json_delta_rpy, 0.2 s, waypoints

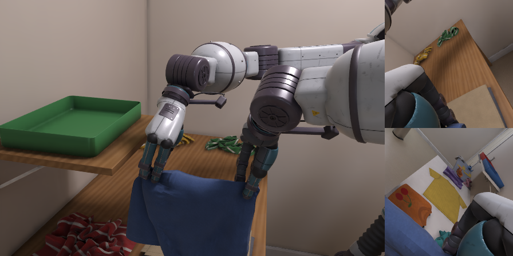R 691 474 322, 26 9 -96, 1 99 10, 3, tips 22 36 153, 29 58 153, 7 60 154. L 483 451 317, 16 4 -99, -21 98 1, 2, tips 20 -37 153, 29 -59 154, 6 -60 154. Base. Camera 468 1104 669, 20 -92 -33, -97 -23 4

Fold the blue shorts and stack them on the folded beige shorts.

{"right": {"position": {"x": -0.1, "y": -0.2, "z": 0.5}, "rotation": {"roll": -0.2, "pitch": 0.2, "yaw": 0.3}, "grip": 0.00, "thumb": {"thumb_x": 3.5, "thumb_y": 34.6, "thumb_z": -12.2}, "index": {"index_x": -0.7, "index_y": -19.4, "index_z": -9.1}, "middle": {"middle_x": -0.4, "middle_y": -9.8, "middle_z": -5.6}}, "left": {"position": {"x": -0.3, "y": -0.1, "z": 0.6}, "rotation": {"roll": -0.1, "pitch": 0.0, "yaw": -0.1}, "grip": 0.00, "thumb": {"thumb_x": 5.8, "thumb_y": -34.9, "thumb_z": -13.1}, "index": {"index_x": -0.8, "index_y": 20.9, "index_z": -10.0}, "middle": {"middle_x": 0.9, "middle_y": 10.9, "middle_z": -6.0}}, "base": {"forward": 0.7, "left": 0.0, "turn_left": 0.0}}
